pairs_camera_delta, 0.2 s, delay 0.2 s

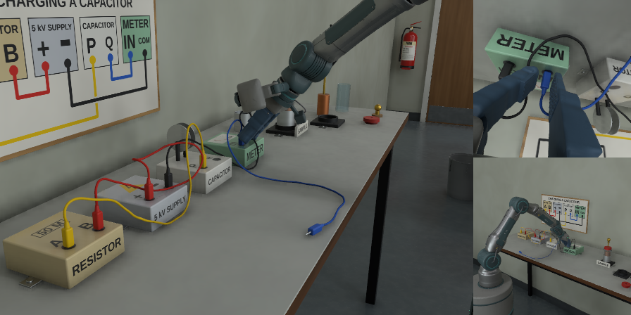R 23 -53 1184, -59 67 45, -43 21 -88, 23. Base. Camera 1237, 1 -95 -31

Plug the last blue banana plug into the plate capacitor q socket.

position x=+32 y=-33 z=-36 rotation rx=-3.7 ry=+2.8 rz=+0.2 | base forward=+0 left=+0 turn_left=+0.0
